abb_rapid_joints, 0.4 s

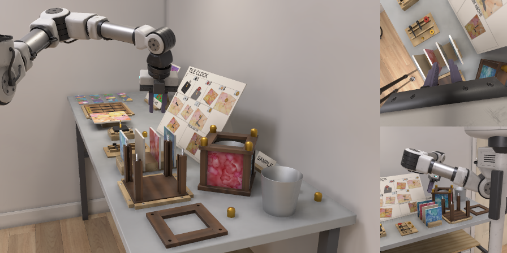R joints -41 109 89 114 86 96 -126, 696 -74 199, 16 29 -94, 80 -60 -4, 26. Torso joints 623. Base. Camera -59 -1013 504, 66 69 -29, 73 -69 1
MoveAbsJ [-40.7,109.1,88.8,114.4,86.1,96.5,-125.7], vmax, fine, tool0;
g_MoveTo 25.5;
Set_torso [622.8];
Set_base [0.0,0.0,0.0];

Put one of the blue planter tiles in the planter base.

MoveAbsJ [-30.6,107.0,97.7,106.0,90.5,97.0,-140.5], vmax, fine, tool0;
Set_base [-0.1,0.0,0.0];
